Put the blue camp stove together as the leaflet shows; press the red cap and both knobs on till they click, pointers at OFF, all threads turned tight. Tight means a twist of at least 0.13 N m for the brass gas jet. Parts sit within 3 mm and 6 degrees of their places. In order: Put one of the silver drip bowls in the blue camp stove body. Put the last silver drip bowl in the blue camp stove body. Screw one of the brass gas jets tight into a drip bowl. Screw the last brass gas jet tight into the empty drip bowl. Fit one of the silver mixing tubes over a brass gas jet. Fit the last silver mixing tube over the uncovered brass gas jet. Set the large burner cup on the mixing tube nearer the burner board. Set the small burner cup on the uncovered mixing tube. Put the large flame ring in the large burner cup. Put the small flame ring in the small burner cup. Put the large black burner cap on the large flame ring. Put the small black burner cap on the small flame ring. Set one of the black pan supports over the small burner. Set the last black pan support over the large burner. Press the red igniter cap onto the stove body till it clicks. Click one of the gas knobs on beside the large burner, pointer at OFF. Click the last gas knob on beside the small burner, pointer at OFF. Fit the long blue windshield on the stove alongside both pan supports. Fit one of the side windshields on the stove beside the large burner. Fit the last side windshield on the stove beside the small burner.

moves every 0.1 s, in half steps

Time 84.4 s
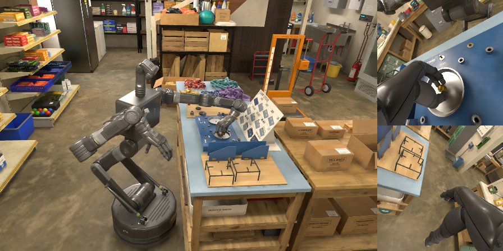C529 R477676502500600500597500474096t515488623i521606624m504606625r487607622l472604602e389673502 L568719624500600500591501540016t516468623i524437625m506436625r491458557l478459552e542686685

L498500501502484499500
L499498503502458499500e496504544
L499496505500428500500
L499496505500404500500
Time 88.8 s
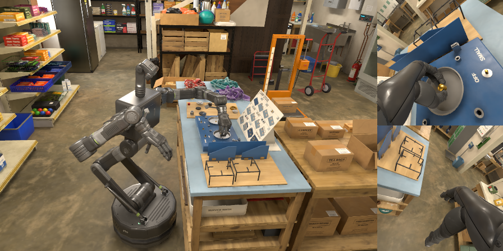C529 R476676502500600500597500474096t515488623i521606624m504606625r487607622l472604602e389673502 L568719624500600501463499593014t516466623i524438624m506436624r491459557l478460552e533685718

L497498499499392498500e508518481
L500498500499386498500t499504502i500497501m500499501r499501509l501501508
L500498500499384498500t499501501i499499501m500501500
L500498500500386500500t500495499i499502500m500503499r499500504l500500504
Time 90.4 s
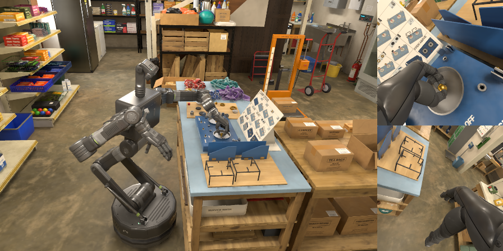C529 R476676502500600500597500474096t515488623i521606624m504606625r487607622l472604602e389673502 L567719624500600500404500528008t516464623i524440625m505441624r490458556l478459551e537687709

L500498504500612500500
L501498502500612500500
L501498502498610501500e488500523
L501498502498608501500
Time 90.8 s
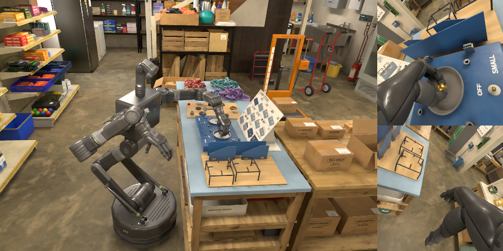C529 R477676502500600500597500474096t515488623i521606624m504606625r487607622l472604602e389673502 L568719624500600502449498586008t517463623i523439625m505441624r490458556l478458551e534688718

L500498500497606499500
L500500500497608499500t500481493r499499500
L500500500498610501500
L497498499500614500500
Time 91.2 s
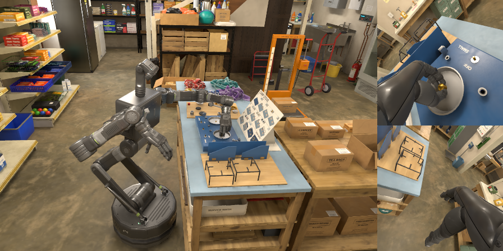C529 R477676502500600500597500474096t515488623i521606624m504606625r487607622l472604602e389672502 L568720624500600500519500598008t517463623i523439625m505441624r490457556l478458551e536690710

L497498499500618500500
L497498499500616500500t499485495i499508498m501506498e527482393
L497498499500600500500t500495498i500503499m500502499
L496498500502574499500t501500500i500499500m500499500e512472427
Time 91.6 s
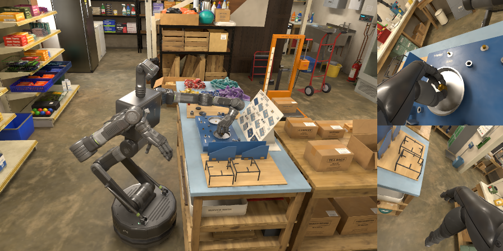C529 R477676502500600500597500474096t515488623i521606624m504606625r487607622l472604602e389673502 L569720624500600499581501559009t517464624i524439625m505441624r490457556l478458551e542688691

L497498502502520499500t500501500i500498500m499498500e503478482
L496498505502466499500i500497500m500497500
L497500507502422499500t499500499i500497500m500497500
L497500507500398500500t500500499
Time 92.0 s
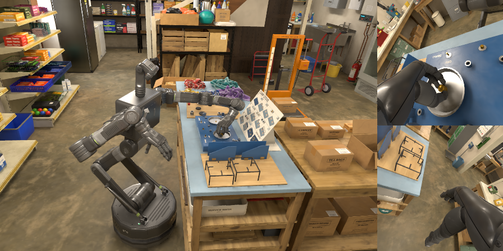C529 R476676502500600500597500474096t515488623i521606624m504606625r487607622l472604602e389672502 L568720624500600500574500567015t516468624i524437625m505439624r490457556l478458551e541686695

L499498505500386500500i499500500
L498498504500384500500i500501500
L498498501500388500500
L498498501499392498500
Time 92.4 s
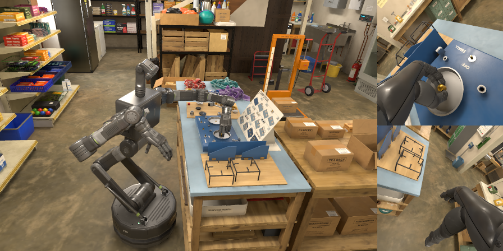C529 R477676502500600500597500474096t515488623i521606624m504606625r487607622l472604602e389672502 L568720624499600501508499600015t517467623i524437625m505438624r490457556l478458551e536688713

L498498501499394498500t499502500i500499500m500499500r500501502l500501501
L497498502499398498500t499503501m501498501r500500504l501502505
L497498499499396498500t499503501m501498501r500501504e500508500
L497498499499390498500t499503501i500499501m501498501r501503504l500501503
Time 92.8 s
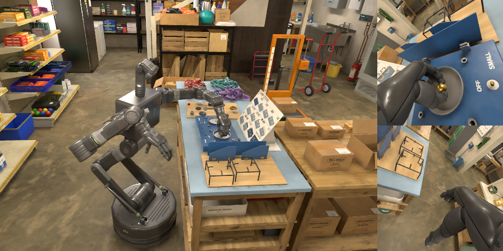C529 R476676502500600500597500474096t515488623i521606624m504606625r487607622l472604602e389672502 L568720624500600501441499581019t516470624i524436625m506436625r490458560l479460555e533686718

L499498498497396499500r500502504l500500502
L500496500499410498500t499501500r500501505
L500498500500436500500t499495500i500505500m500504500r500500504l501501504
Li500506499
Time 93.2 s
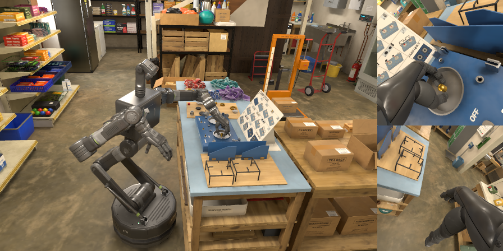C529 R477676502500600500597500474096t515488623i521606624m504606625r487607622l472604602e389673502 L568719624500600499406501533020t515471624i524436626m506436625r490460565l478461557e537688710

L499498503501490502500i500507499m500505500
Lt500496500i500506500m500505500
Lt500496500i499500500m501500500
Lt500496499i499502499m500502499
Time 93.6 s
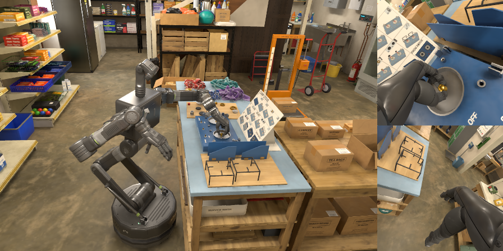C529 R477676502500600500597500474096t515488623i521606624m504606625r487607622l472604602e389673502 L568719624500600500404500529012t515466625i524440626m507439626r490460566l479461560e537688709

Lt501488496i499506497m500506497r500499498l500499498
Lt502480492i498512496m499511495r500500497l501500497
Lt502482493i498511496l501500497
Lt501486495i498508497m499507497r500500497l501499497
Lr500500497l501500497
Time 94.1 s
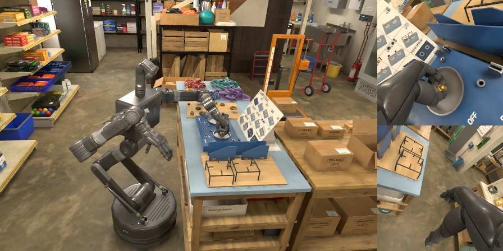C529 R477676502500600500597500474096t515488623i521606624m504606625r487607622l472604602e389673502 L568720624500600500404500529008t515464624i524441625m506440625r490460563l479461556e537688709

Lr500500497l500500498
Lr500500497l500500498
hold
Lr500499497l500499498
hold
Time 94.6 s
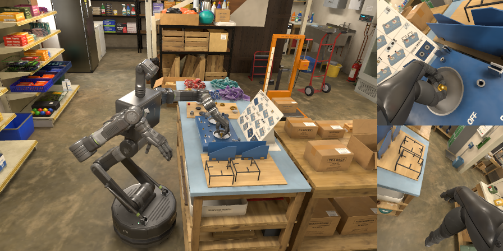C529 R477676502500600500597500474096t515488623i521606624m504606625r487607622l472604602e389673502 L568720624500600500404500529009t515464624i524441625m506440625r491460559l479460553e537688709

hold
L499496503500518500500r499499499l500499499
L499496503500536500500
L500496504500546500500
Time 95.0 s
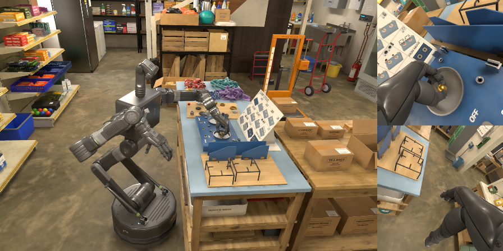C529 R477676502500600500597500474096t515488623i521606624m504606625r487607622l472604602e389673502 L568720624500600500408500540008t515464624i523441625m505441625r490459557l478459551e536688711

L499496503499546498500r500499499l500499499
L499496503499546498500t501484494i499509497m500507497
L499496503500546500500t501482493i498511496m500508496r500498499
L499496503498546501500t500486495i499508497m500506497
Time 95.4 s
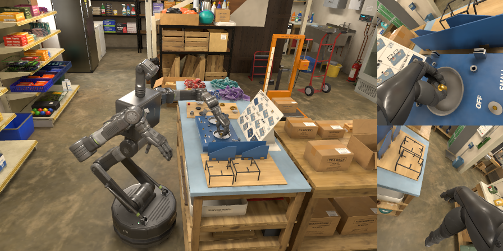C529 R477676502500600500597500474096t515488623i521606624m504606625r487607622l472604602e389673502 L568720624500600501425500566008t516464624i524441625m505441625r490458556l478458551e534688716

L499496503498548501500t500487495
L499496503500548500500
L499496503500546500500
L499496503500546500500
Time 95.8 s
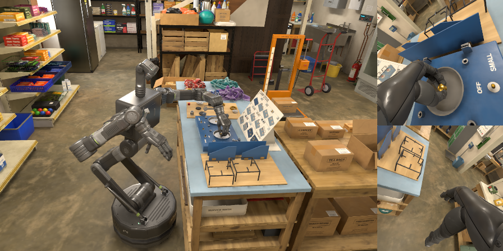C529 R477676502500600500597500474096t515488623i521606624m504606625r487607622l472604602e389673502 L568720624500600501450499587008t515465624i524441625m505441625r490457556l478458551e533689718

L499496503498546501500
L498496501499548498500e503498493
L498496501499548498500
L498494501500548500500
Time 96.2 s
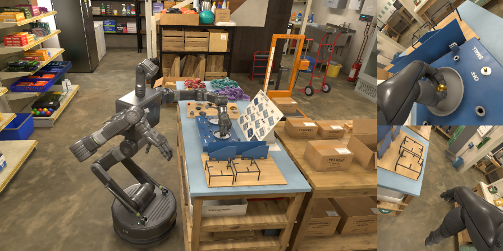C529 R477676502500600500597500474096t515488623i521606624m504606625r487607622l472604602e389672502 L568720624500600500480500598008t515465624i524441625m505441625r490457556l478458551e534689717

L498496501500546500500
L498496501500546500500
L499496503500546500500
L498496501500548500500
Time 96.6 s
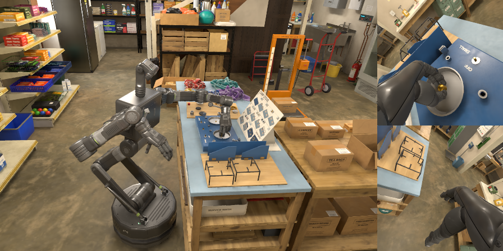C529 R477676502500600500597500474096t515488623i521606624m504606625r487607622l472604602e389672502 L568720624500600500511500599008t515465624i524441625m505441624r490457556l478458551e536690712

L498496501500548500500
L498494501500546500500
L498494501500546500500t499486495m501505498
L497496502500546500500
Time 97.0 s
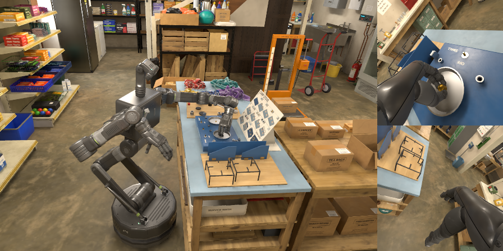C529 R477676502500600500597500474096t515488623i521606624m504606625r487607622l472604602e389672502 L568720624500600500542500591008t516465624i524441625m505441624r490457556l478458551e538691705

L497496502500548500500t498484494i498509497m500506498
L497496502500548500500t499481493i498510497m500507497e512488458
L497496502500546500500t499479492i498511496m500508497
L497496502500536500500t498479492
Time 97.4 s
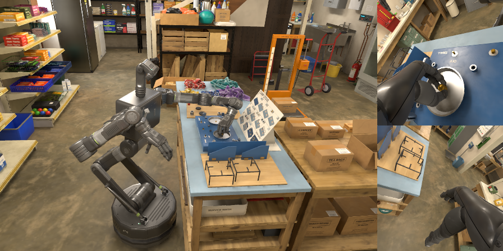C529 R477676502500600500597500474096t515488623i521606624m504606625r487607622l472604602e389673502 L569720624500600499568501573008t518465624i524441625m506442625r490457556l478458551e541690696

L495496503502524499500
L496496505502518499500t496479492i497511496m500506497
L496496505503516501500
L496496505501516502500
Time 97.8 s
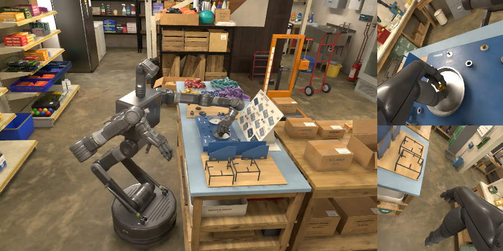C529 R477676502500600500597500474096t515488623i521606624m504606625r487607622l472604602e389673502 L569720624500600499578500563008t518465624i524441625m505443625r490457556l478458551e541689692

L498498504500498500500t495479492
hold
Lt494480491
hold
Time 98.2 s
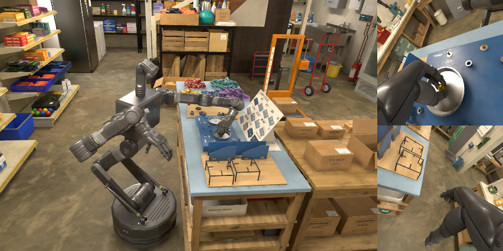C529 R477676502500600500597500474096t515488623i521606624m504606625r487607622l472604602e389673502 L569720624500600499577501563008t518465624i523441625m505443625r490457556l478458551e541689693

hold
Lt496483493i499510496m500505497
Lt497493498i499504499m500502499
Lt500500501i500499500m500499500
Lt500501500
Lt500501500i500498500m500498500
L499498503t499502499i500498500m500498500
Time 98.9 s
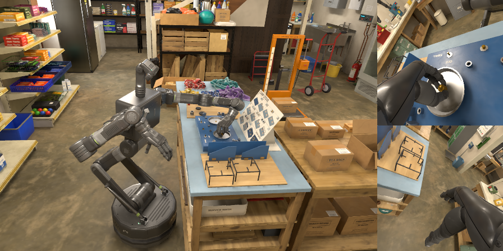C529 R477676502500600500597500474096t515488623i521606624m504606625r487607622l472604602e389673502 L568720624500600499577500563012t518467624i524439625m505441625r490457556l478458551e541689692

Lt499504500i500495500m500495500
Lt498506500m501493500r500501502l500501501
Lt498504500r500502506l501502505
Lt498502500m501497500r500502504l501503505
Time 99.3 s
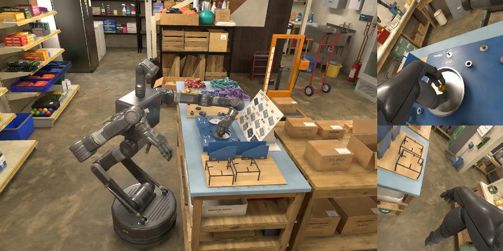C529 R477676502500600500597500474096t515488623i521606624m504606625r487607622l472604602e389673502 L568720624500600500577500563023t517472624i524435625m506434625r490458558l478459552e541689692

Li500499500r500502506l501502506
Lr500501505
Lt499500500r500501505l500500503
Lr500500502
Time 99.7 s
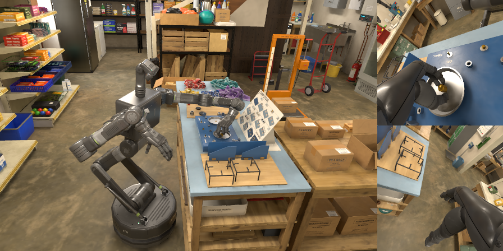C529 R477676502500600500597500474096t515488623i521606624m504606625r487607622l472604602e389673502 L569720624500600500577500563024t516473624i524434625m506433625r490460565l479461558e541689692

Lr500500501l500500501
L499492503
L499484503
L498472501
